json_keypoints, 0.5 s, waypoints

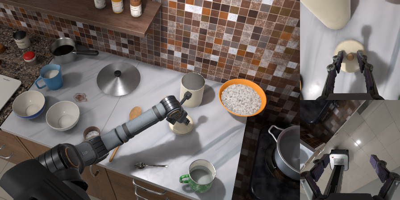R 641 -216 155, 0 0 -100, 0 -100 0, 106. L 579 408 50, 37 19 -91, 45 -89 0, 40. Camera 191 -196 1179, 22 54 -81, 91 -41 -3
{"right": {"points": [641.6, -215.7, 275.1, 641.4, -152.9, 154.9, 641.4, -278.9, 155.2]}, "left": {"points": [535.0, 385.3, 159.1, 592.6, 380.9, 49.7, 565.6, 434.7, 49.9]}}

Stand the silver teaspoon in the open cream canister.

{"right": {"points": [641.7, -215.7, 289.2, 641.6, -152.9, 169.1, 641.6, -278.9, 169.3]}, "left": {"points": [535.9, 386.0, 172.9, 593.4, 381.6, 63.5, 566.4, 435.4, 63.7]}}
